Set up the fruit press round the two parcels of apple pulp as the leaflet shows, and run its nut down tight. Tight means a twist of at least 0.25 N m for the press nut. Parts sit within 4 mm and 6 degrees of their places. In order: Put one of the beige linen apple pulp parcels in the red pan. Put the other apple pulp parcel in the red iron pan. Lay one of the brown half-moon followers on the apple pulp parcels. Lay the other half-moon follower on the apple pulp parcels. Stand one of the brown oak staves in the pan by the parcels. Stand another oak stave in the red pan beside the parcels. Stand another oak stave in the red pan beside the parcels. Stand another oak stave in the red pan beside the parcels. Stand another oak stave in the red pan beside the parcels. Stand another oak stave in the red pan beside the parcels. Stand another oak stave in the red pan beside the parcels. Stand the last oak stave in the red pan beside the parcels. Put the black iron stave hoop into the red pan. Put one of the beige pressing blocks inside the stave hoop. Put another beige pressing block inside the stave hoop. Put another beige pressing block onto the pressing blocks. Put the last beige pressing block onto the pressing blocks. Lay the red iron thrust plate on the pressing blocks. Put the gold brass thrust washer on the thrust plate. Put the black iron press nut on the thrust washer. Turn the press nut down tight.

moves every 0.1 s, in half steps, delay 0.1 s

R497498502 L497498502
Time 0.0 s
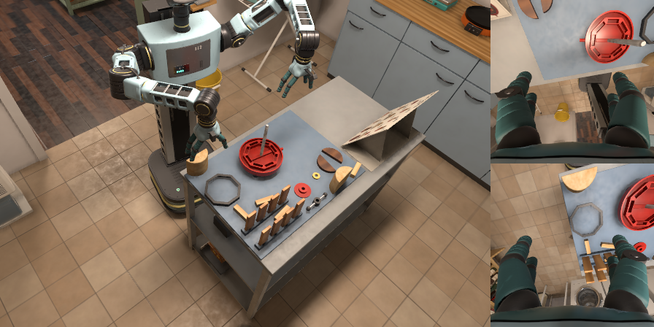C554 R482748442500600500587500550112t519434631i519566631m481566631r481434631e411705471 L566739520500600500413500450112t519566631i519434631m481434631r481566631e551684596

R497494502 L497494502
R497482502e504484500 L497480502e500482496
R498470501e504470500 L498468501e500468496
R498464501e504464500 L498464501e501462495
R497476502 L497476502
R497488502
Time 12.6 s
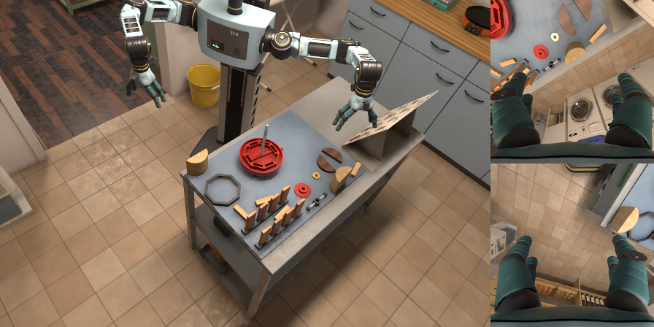C554 R420743497500600500592500460112t519434631i519566631m481566631r481434631e402700571 L619739473507598482599496516112t519572628i519428628m481428628r481572628e618715554

L479522487500470507500e496528472
L480514489498476504500e496522477
L483508491498482501500e496518481
L487506494498486501500
L491502496
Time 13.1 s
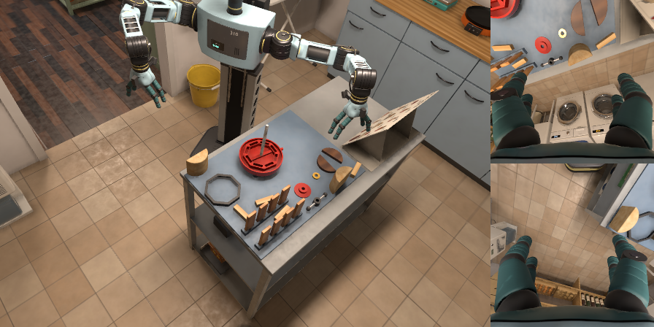C554 R420743497500600500592500460112t519434631i519566631m481566631r481434631e402700571 L615743470507598483594499535112t519572628i519428628m481428628r481572628e618721549

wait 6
L498498504
hold
hold
hold
L504522500500494500500
L511548496500488500500
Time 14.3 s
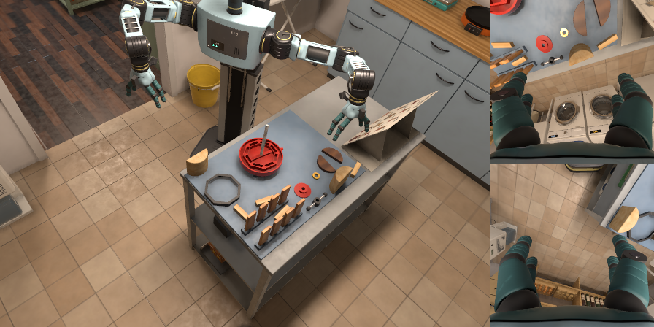C554 R420743497500600500592500460112t519434631i519566631m481566631r481434631e402699571 L614744469507598483593500538112t519572628i519428628m481428628r481572628e617721548

L522586490500476500500
L529612486498466501500
L533630481498456501500
L533638481498452501500
L530640483499454498500
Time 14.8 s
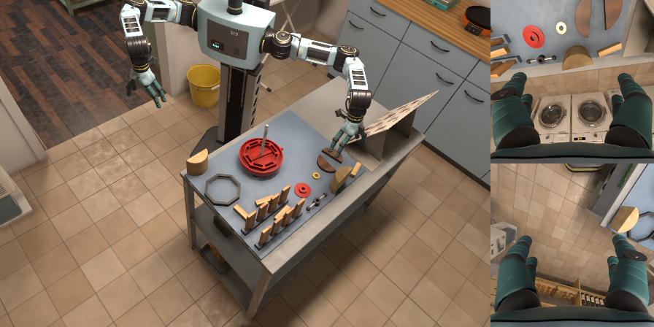C554 R420743497500600500592500460112t519434631i519566631m481566631r481434631e402699571 L619765466510598485582500557112t519572628i519428628m481428628r481572628e618721550

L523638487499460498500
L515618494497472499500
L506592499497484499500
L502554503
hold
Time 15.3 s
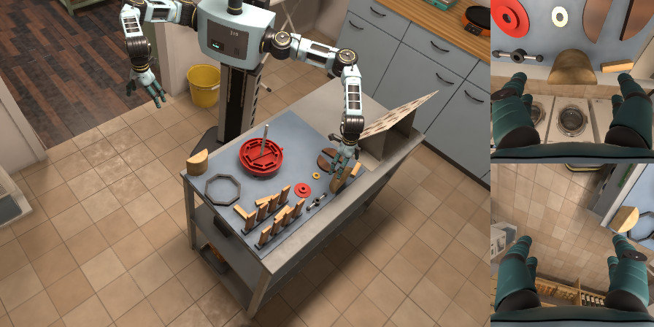C554 R420743497500600500592500460112t519434631i519566631m481566631r481434631e402699571 L623790463514598488567500574112t519572628i519428628m481428628r481572628e617723546

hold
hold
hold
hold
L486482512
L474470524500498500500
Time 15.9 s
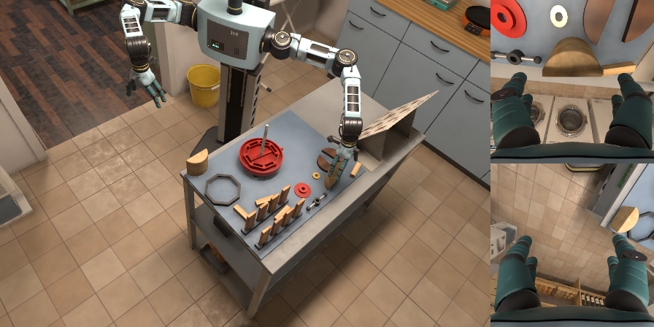C554 R420743497500600500592500460112t519434631i519566631m481566631r481434631e402699571 L624792463514598487567500574112t519572628i519428628m481428628r481572628e617723546

L467484531
L470510529
L479522519
hold
hold
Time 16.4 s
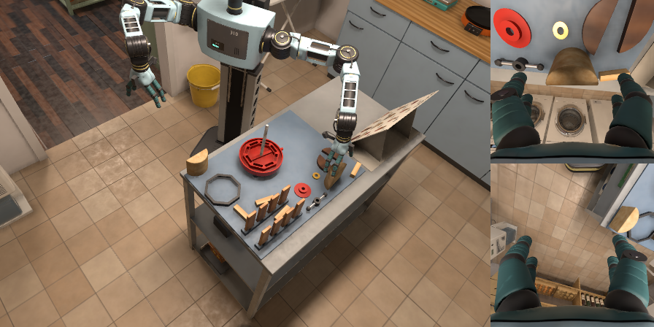C554 R420743497500600500592500460112t519434631i519566631m481566631r481434631e402699571 L618791468514598487566500575112t519572628i519428628m481428628r481572628e618722550

hold
hold
L500520504500498500500
L499544503
L499554503
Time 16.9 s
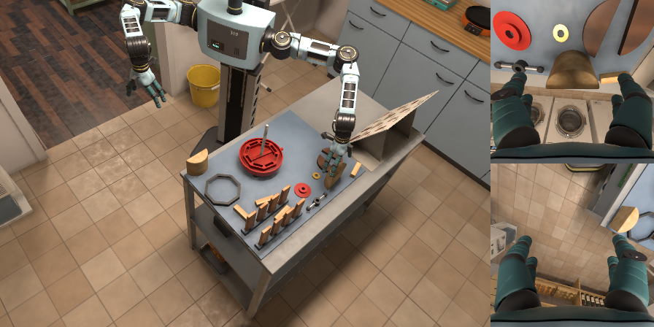C554 R420743497500600500592500460112t519434631i519566631m481566631r481434631e402699571 L618793468514598488566500575112t519572628i519428628m481428628r481572628e618722550

L499548503
L499528503
hold
hold
hold
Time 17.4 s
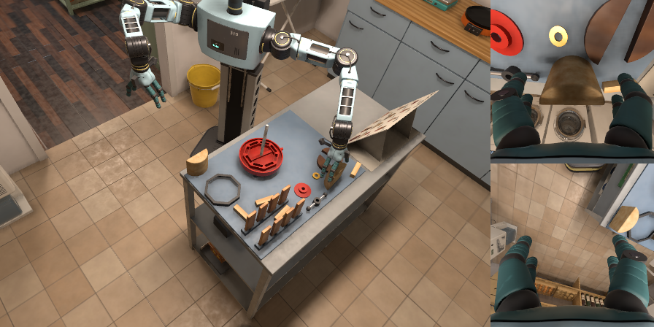C554 R420743497500600500592500460112t519434631i519566631m481566631r481434631e402699571 L618802468514598488566500575112t519572628i519428628m481428628r481572628e617723547

hold
hold
L499498503t500489503i500511503m500511503r500489503
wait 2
Lt500487501i500514501m500514501r500486501
Lt500486501i500514501m500514501r500486501
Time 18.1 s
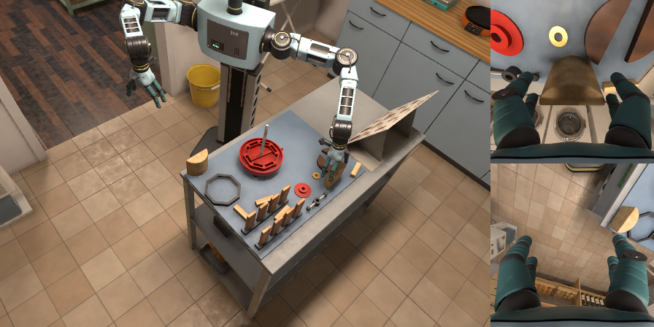C554 R420743497500600500592500460112t519434631i519566631m481566631r481434631e402699571 L618802468514598488566500575108t519562630i519438630m481438630r481562630e617723547

Lt500495501i500505501m500505501r500495501
Lt500492502i500517503m500520504r500480504
Lt500481501i500534500m500540501r500460501
Lt500470499i500548494m500555495r500445495
Lt500476498i500539492m500554494r500446494
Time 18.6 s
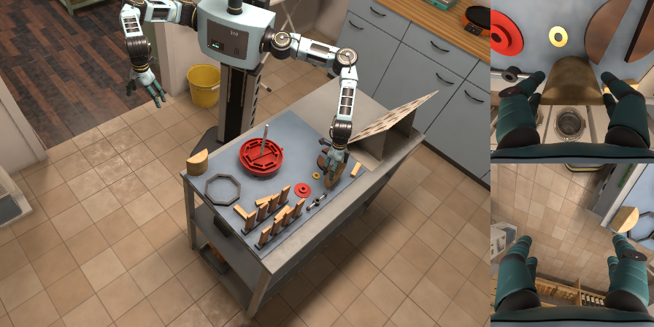C554 R420743497500600500592500460112t519434631i519566631m481566631r481434631e402699571 L618802468514598488566500575069t519545633i519459634m481443631r481557631e617723547

Lt500516499i500477498m500508500r500492500
Lt500524499i500468497m500508499r500490499
Lt500526497i500464495m500510498r500488499
Lt500508498i500482497m500513499r500486499
Lt500500499i500498500m500515500r500484500
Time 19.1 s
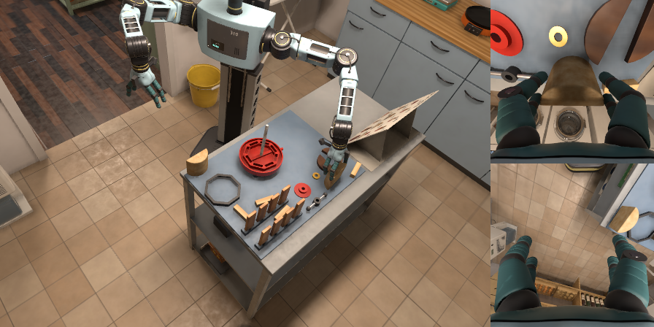C554 R420743497500600500592500460112t519434631i519566631m481566631r481434631e402699571 L618802468514598488566500575080t519549631i519452631m481443630r481557630e617723547

Lt500496501i500506502m500517501r500482501
Lm500519502r500481502
L499496503m500521502r500479502
L499498503m500522501r500478501
Lm500524502r500476502
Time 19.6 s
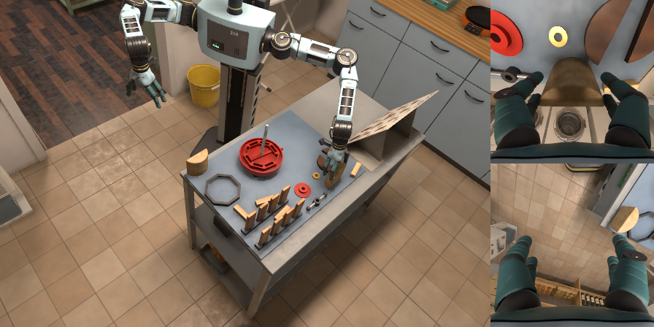C554 R420743497500600500592500460112t519434631i519566631m481566631r481434631e401699571 L618802468514598488566500575080t519548631i519451631m481443629r481556629e617723547

L498500504m500526502r500475502
Lm500527502r500473502
Lm500529501r500472501
Lm500530501r500470501
Lm500532501r500469501
Lm500533501r500467501
Lm500535501r500466501
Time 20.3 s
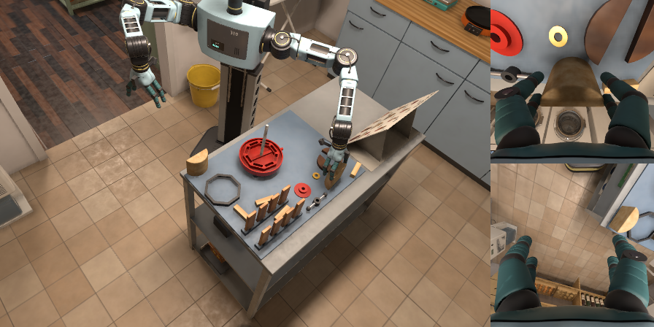C554 R420743497500600500592500460112t519434631i519566631m481566631r481434631e402699571 L618802468514598488566500575080t519548631i519452631m481444630r481556630e617723547

Lm500536500r500465500
L499498503m500537500r500463500
L498480504500506500500m500539499r500462499e504502507
L495458503500516500500m500540499r500461499e506502515
L480436505498542501500m500541498r500460498
L462426510500566500500m500542497r500458497
L442438512500584500500m500543497r500457497
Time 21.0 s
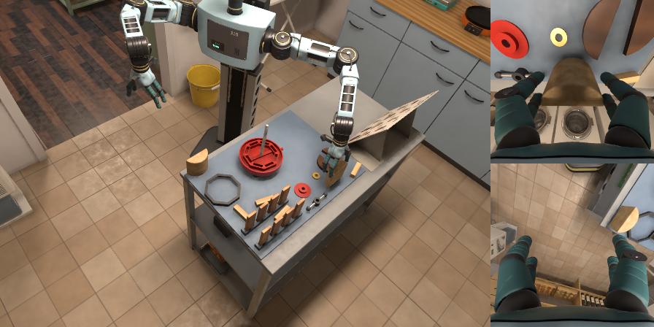C554 R420743497500600500592500460112t519434631i519566631m481566631r481434631e402699571 L617796468512598486576500565080t519548631i519452631m481445630r481555630e618723550

L431456512500592500500m500544496r500456496
L425474510500596500500m500546495r500454495
L427482509500596500500m500547495r500453495
L431486512500596500500
L434486513500596500500m500548495r500452495
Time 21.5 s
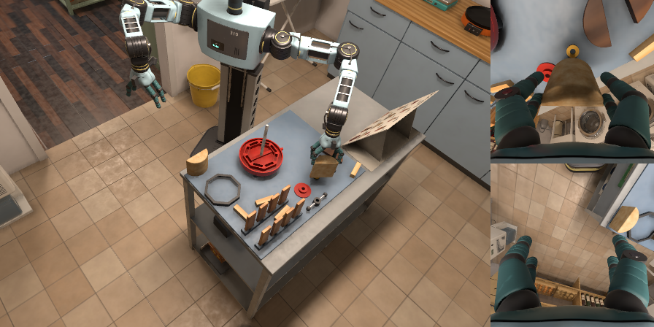C554 R420743497500600500592500460112t519434631i519566631m481566631r481434631e402699571 L602789470501598481600500504080t519548631i519452631m481445630r481555630e619721554

L435486512498596501500m500548494r500451494
L437486511498596501500m500549494e498508488
L439486510500596500500e496514481
L439486510500596500500
L439486510500598500500
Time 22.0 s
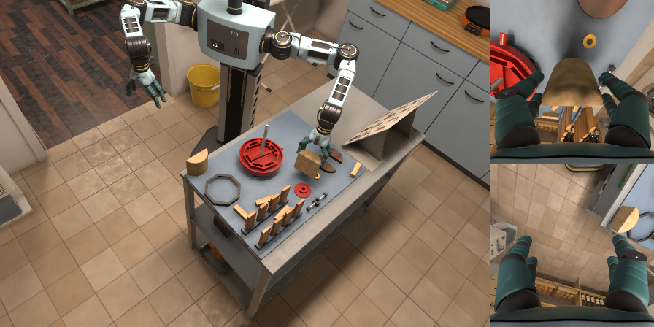C554 R420743497500600500592500460112t519434631i519566631m481566631r481434631e402700571 L589787472489598485578499438080t519548631i519452631m481445630r481555630e619722553

L439486510500596500500
L438486508501596502500
L438486508500596500500
L436486509500596500500
L434488510498596501500
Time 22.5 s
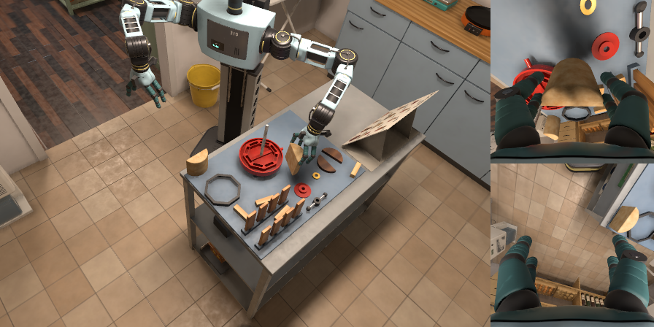C554 R420743497500600500592500460112t519434631i519566631m481566631r481434631e402699571 L576784473482598497518500402080t519548631i519452631m481445630r481555630e617723546

L433486511499596503500
L428486511501596502500
L424484511500596500500
L418484510500596500500
L410484512498594501500
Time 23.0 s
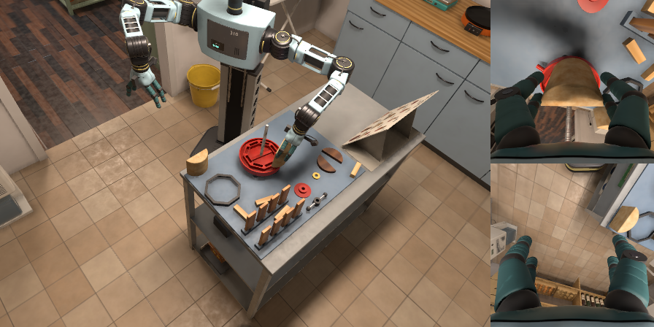C554 R420743497500600500592500460112t519434631i519566631m481566631r481434631e402699571 L561782475484598510450500414080t519548631i519452631m481445630r481555630e612726536

L407488514500588500500
L424508516500564500500
L452526516500536500500e476504470
L477528513e489502488
L493514508499504503500
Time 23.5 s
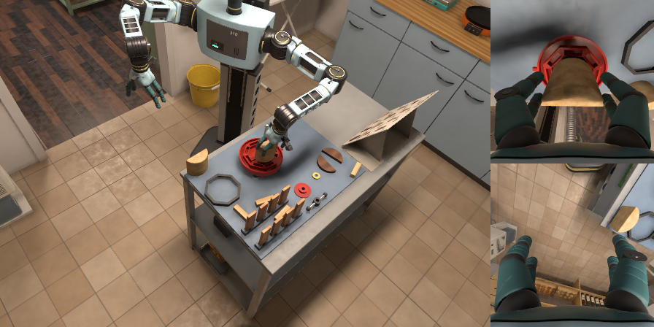C554 R420743497500600500592500460112t519434631i519566631m481566631r481434631e402699571 L546784478491598516414501448080t519548631i519452631m481446630r481555630e604729525

hold
hold
hold
hold
L498492504499500498500
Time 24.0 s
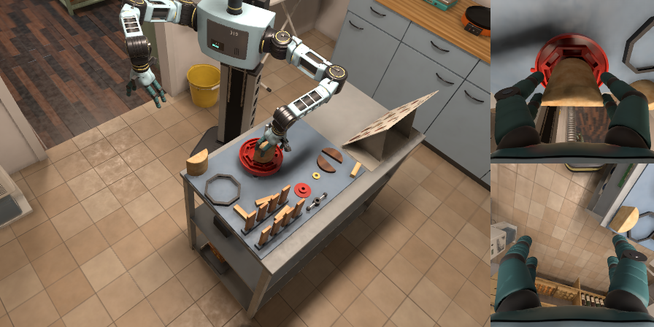C554 R420743497500600500592500460112t519434631i519566631m481566631r481434631e401699571 L545785478490598516414500449080t519548631i519452631m481445630r481555630e604729525

L499486505
L497482506496500498500
L497482506
L497482506
L499486505497500499500
